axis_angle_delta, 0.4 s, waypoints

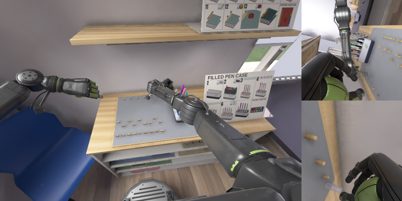R 688 -251 67, -7 -85 -52, 100 -8 -1, 9, tips 19 27 125, 21 61 125, 5 41 110, -9 34 64, -20 35 59. L 515 197 224, 46 -43 -78, 38 89 -26, 5, tips 22 -31 124, 21 -64 125, 5 -37 69, -9 -34 64, -20 -36 59. Base. Camera 104 -9 585, 69 -9 -72, -13 -99 0

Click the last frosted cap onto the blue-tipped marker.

right position: 0.3 -0.3 -0.4; rotation: 0.11 -0.72 0.68 0.5; gripper: 0.9; thumb: 0.0 0.0 0.0; middle: 0.0 0.0 0.0; ring: 0.0 0.0 0.0; little: 0.1 -0.1 0.1
left position: 0.0 0.0 0.0; gripper: 0.4; thumb: 0.0 0.0 0.0; index: 0.1 0.0 0.1; middle: 0.0 0.0 0.0; ring: 0.0 0.1 0.0; little: 0.1 0.0 0.1
base: 0.0 0.0 0.0
